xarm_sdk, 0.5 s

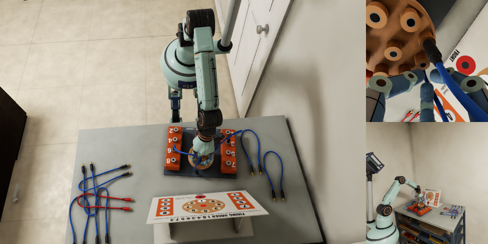R 604 -18 129, 30 -13 -94, 95 -7 31, 9, tips 0 -13 147, 11 7 147, -11 6 146. Base. Camera 1010 -122 1213, -49 4 -87, 8 100 0
arm.set_servo_cartesian([604.2, -17.8, 129.3, 161.7, 6.0, 83.5])
arm.set_gripper_position(56)
arm.move_thumb(0.0, -12.5, 146.8)
arm.move_index(11.0, 6.7, 146.7)
arm.move_middle(-10.8, 6.3, 146.3)
base.move(0.0, 0.0, 0.0)

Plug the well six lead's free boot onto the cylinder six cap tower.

arm.set_servo_cartesian([604.1, -18.0, 144.6, 161.7, 6.0, 83.5])
arm.set_gripper_position(52)
arm.move_thumb(0.0, -12.6, 146.8)
arm.move_index(9.7, 6.5, 146.9)
arm.move_middle(-11.2, 6.8, 146.4)
base.move(0.0, -0.1, 0.0)
